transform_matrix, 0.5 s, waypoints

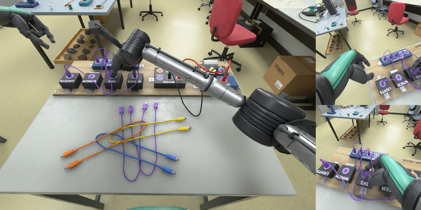R 599 169 65, 0 56 -83, 100 -8 -6, 0, tips 9 38 124, 25 55 126, 7 45 63, -10 43 56, -22 41 51. L 644 382 162, -2 -45 -89, -100 1 2, 13, tips 15 -27 124, 15 -66 125, 6 -43 74, -10 -40 66, -21 -39 59. Base. Head 0 40. Camera 161 0 400, 64 0 -77, 0 -100 0
right matrix: 0.100 0.995 -0.004 0.599 0.822 -0.080 0.563 0.169 0.560 -0.060 -0.826 0.065; gripper: 0.000; thumb: 0.009 0.038 0.124; index: 0.025 0.055 0.126; middle: 0.007 0.045 0.063; ring: -0.010 0.043 0.056; little: -0.022 0.041 0.051
left matrix: -0.003 -1.000 -0.021 0.644 -0.891 0.012 -0.454 0.382 0.454 0.018 -0.891 0.162; gripper: 0.013; thumb: 0.015 -0.027 0.124; index: 0.015 -0.066 0.125; middle: 0.006 -0.043 0.074; ring: -0.010 -0.040 0.066; little: -0.021 -0.039 0.059
base: 0.000 0.000 0.000
head: 0.000 0.697

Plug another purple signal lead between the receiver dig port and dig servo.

right matrix: 0.102 0.995 -0.007 0.599 0.833 -0.082 0.547 0.169 0.543 -0.061 -0.837 0.074; thumb: 0.016 0.052 0.120; index: 0.019 0.040 0.120; middle: 0.006 0.045 0.063; ring: -0.010 0.044 0.055; little: -0.022 0.041 0.050
left matrix: -0.002 -1.000 -0.023 0.645 -0.891 0.012 -0.453 0.382 0.454 0.019 -0.891 0.161; middle: 0.007 -0.043 0.073; little: -0.021 -0.040 0.059
head: 0.003 0.695
